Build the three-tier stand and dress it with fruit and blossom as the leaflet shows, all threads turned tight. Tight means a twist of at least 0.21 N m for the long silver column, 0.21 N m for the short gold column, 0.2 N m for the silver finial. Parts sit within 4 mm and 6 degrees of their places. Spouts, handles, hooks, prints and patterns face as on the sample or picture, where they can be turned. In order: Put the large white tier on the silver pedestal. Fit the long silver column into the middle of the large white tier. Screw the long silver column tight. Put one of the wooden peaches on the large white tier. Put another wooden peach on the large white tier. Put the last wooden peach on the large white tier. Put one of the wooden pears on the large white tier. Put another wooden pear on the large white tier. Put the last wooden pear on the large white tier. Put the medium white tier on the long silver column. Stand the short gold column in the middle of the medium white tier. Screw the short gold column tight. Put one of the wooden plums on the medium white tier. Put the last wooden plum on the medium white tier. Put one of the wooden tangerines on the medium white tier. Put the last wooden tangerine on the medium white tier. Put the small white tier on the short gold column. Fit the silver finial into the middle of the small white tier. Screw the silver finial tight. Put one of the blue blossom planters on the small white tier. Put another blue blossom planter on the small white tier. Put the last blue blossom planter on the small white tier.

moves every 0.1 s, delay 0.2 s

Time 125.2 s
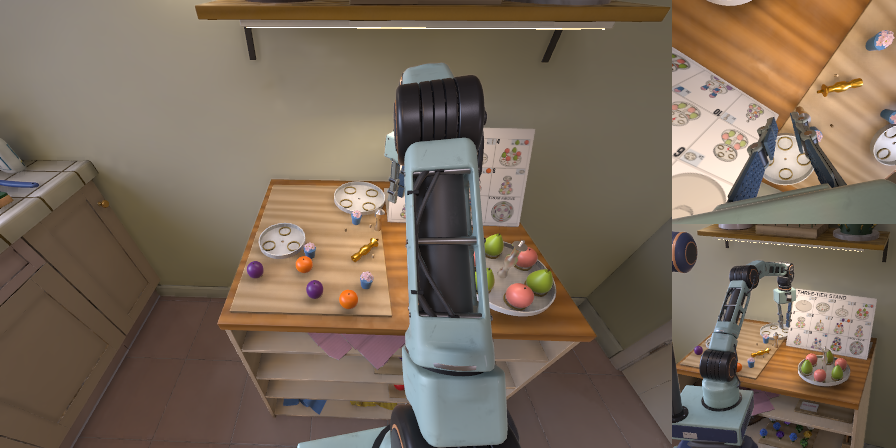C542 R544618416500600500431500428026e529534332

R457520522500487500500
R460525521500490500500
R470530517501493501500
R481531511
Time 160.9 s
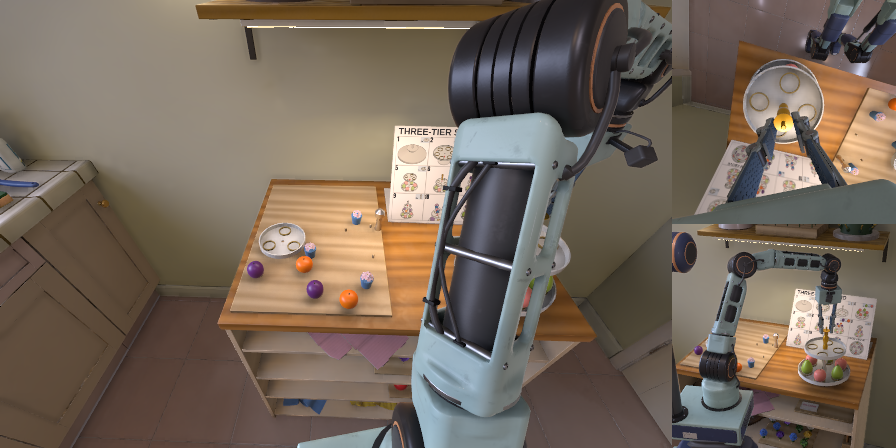C542 R606591362499600501407500463029e537514309

R501503499499538500500
R501502498499518500513
R501501498499506500500
R501501499
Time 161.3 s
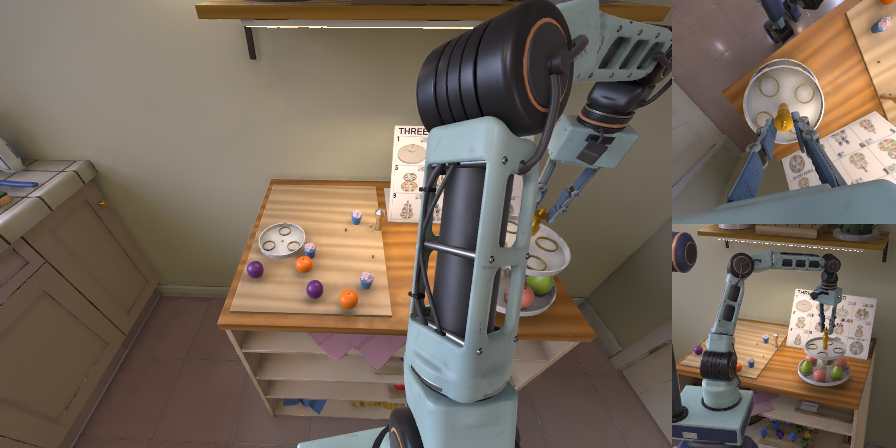C542 R607591362500600501406499534029e533518314

hold
R500501501500496500500
R500500500500475500500
R500499500500453500500
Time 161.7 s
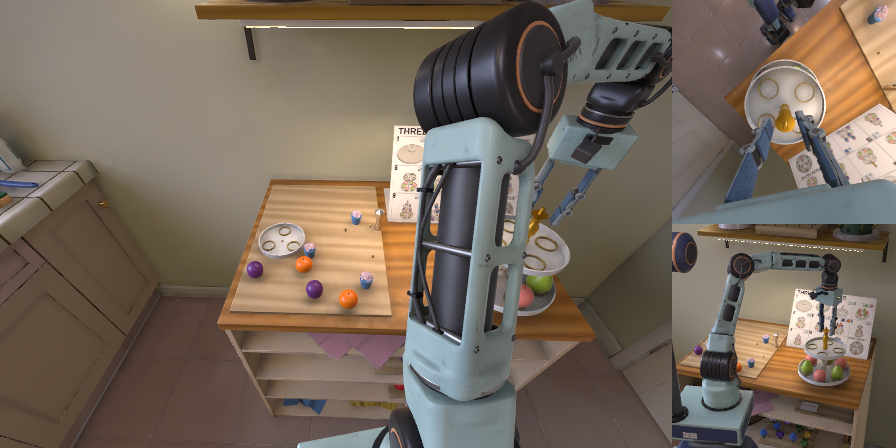C542 R607591362500600500410500543042e533518315

R500498500500443500500
R500499500500442500500
R500500500500441500500
R500500500500442501500
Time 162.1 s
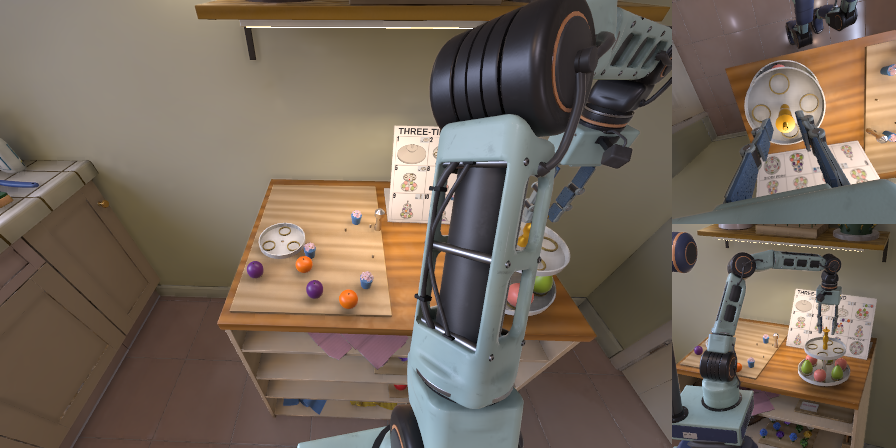C542 R607591362500600500401500487042e535516311

R500500500500441501500
R500500500501440500500
R500500500501441500500
R500500500500441500500
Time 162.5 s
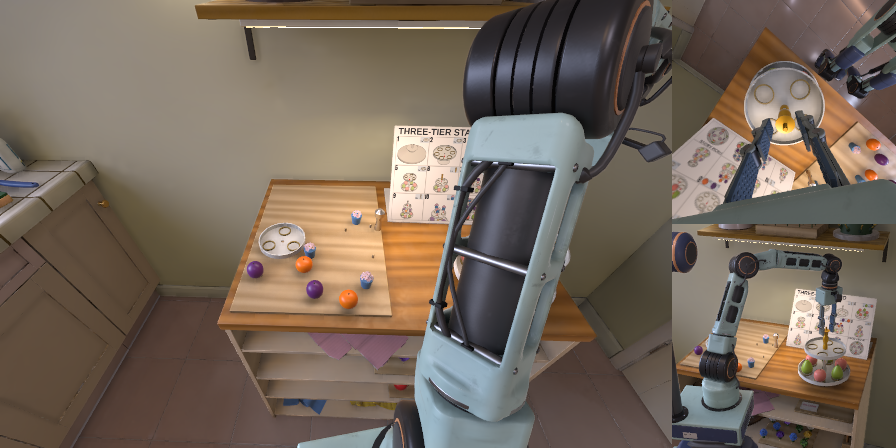C542 R607591362499600500448500415042e540513306

R500500500500442500500
R500500500500441500500
R500500500500441500500
R500500500500442500500
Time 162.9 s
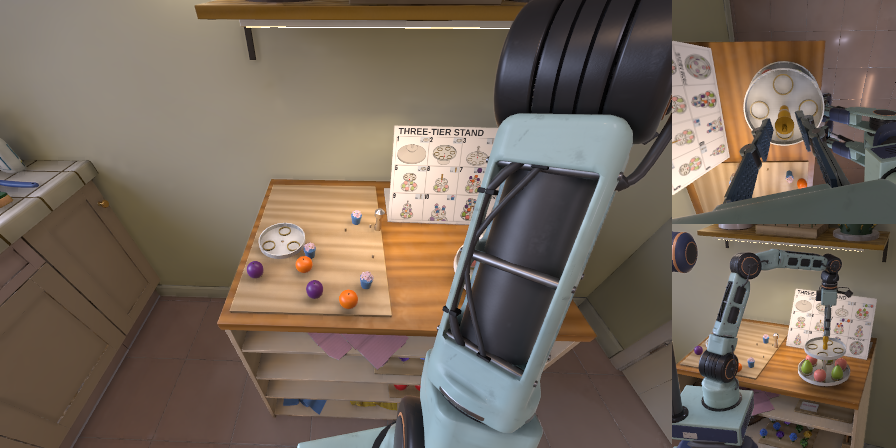C542 R607591362500600500532500405042e543511302

R500500500500442500500
R500500500500441501500
R501500500500440501500
R500500500501442500500
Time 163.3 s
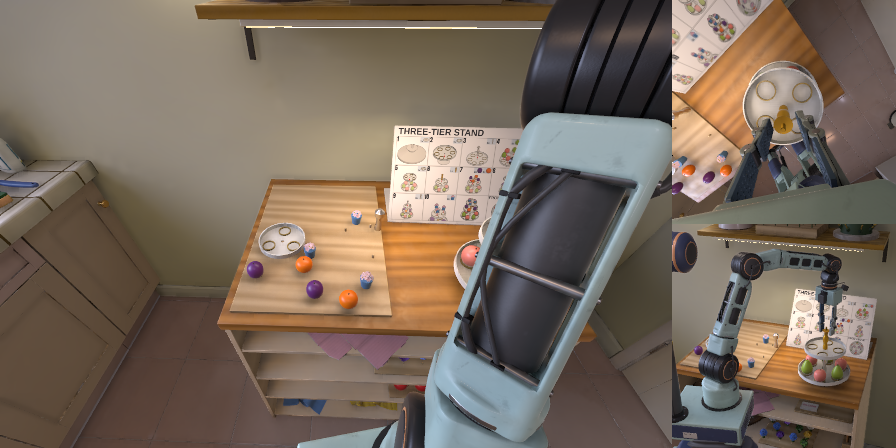C542 R607591362500600500593500464042e546511300

R500500500501442500500
R500500500500441500500
R500501500500440500500
R500500500500441500500e502499498
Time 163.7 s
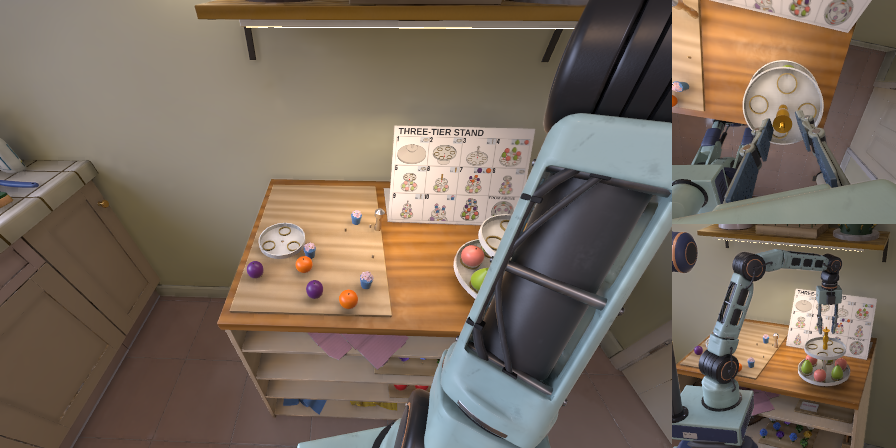C542 R607590362500600501592500539042e549510297

R500500500500442500500
R500500500500442500500
R500500500501441500500
R500500500501443500500
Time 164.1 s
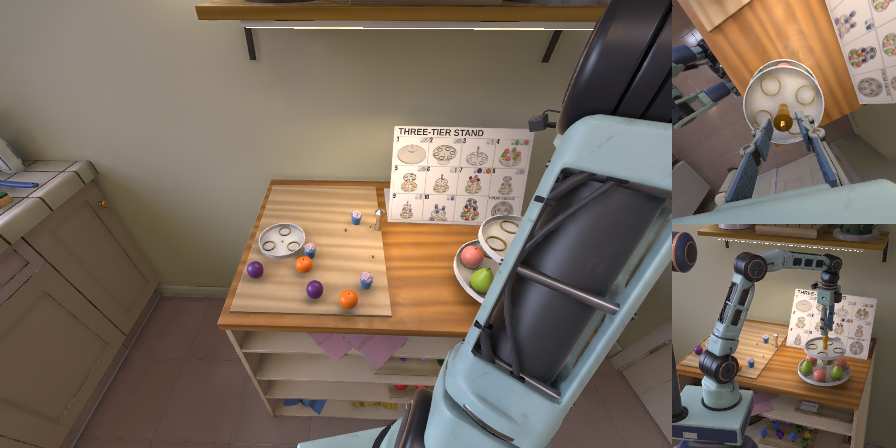C542 R607591362500600500528500596042e550510296

R500500500500456500500
R500500500500473500460
R500500500500487500460
R500500500500496500460
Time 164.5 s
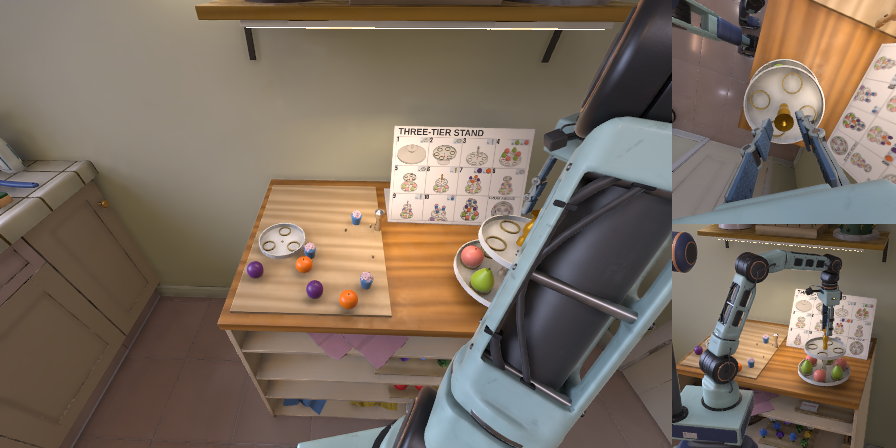C542 R607591362500600501447499585042e552510294

R500500500500500500466
hold
hold
R500500499500500500500
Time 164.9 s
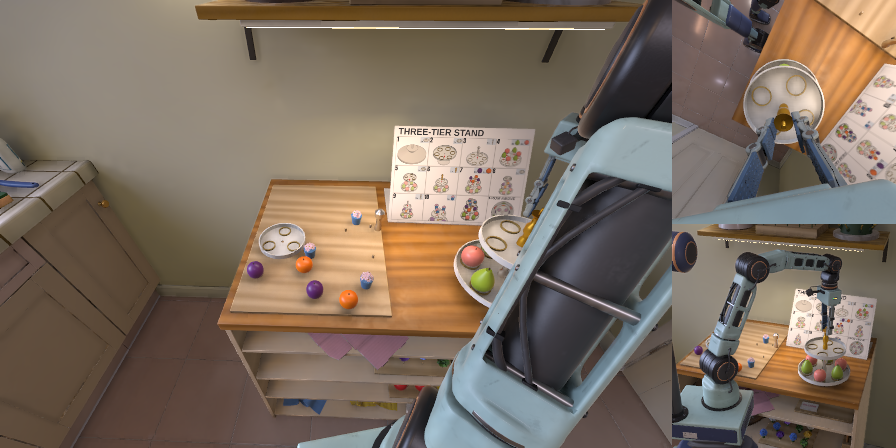C542 R607591362500600500433499574029e553510294

hold
hold
R500502499500525500500
R500503499500550500500
R500504500500560500500
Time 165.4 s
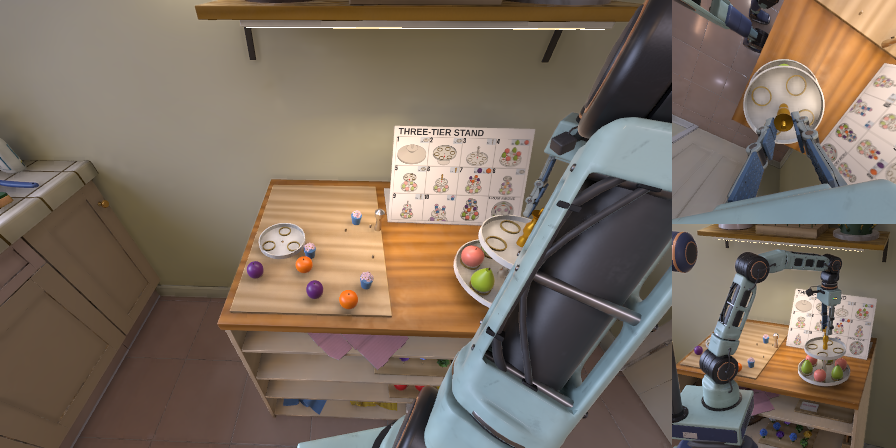C542 R607591362500600501436499577029e552510294

R500504500500561500500
R500504500500561500500
R500504501500560500500
R500504501500560500500
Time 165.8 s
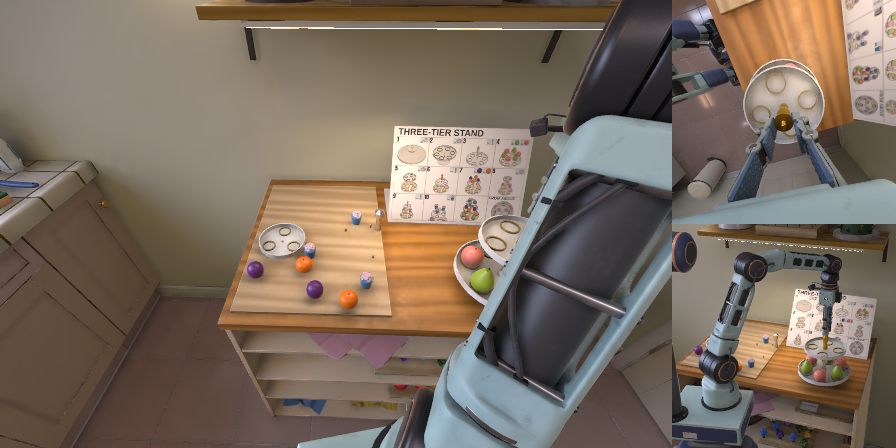C542 R607591362500600501518499598029e551510296

R500504502500561500500
R500504502500561500500
R501504502500561500500
R501504503500561500500
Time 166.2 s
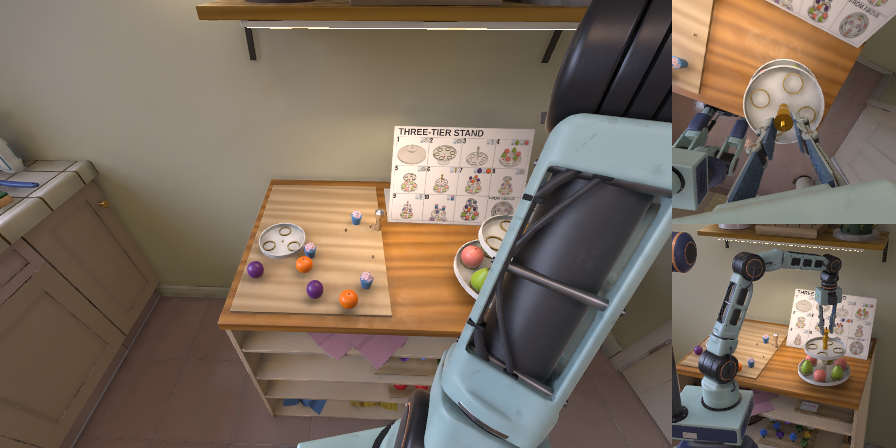C542 R607591362500600501588500548029e549510297

R502504503500561500500
R502504503500562500500
R502504502500561500500e492504510
R502504502500562500500
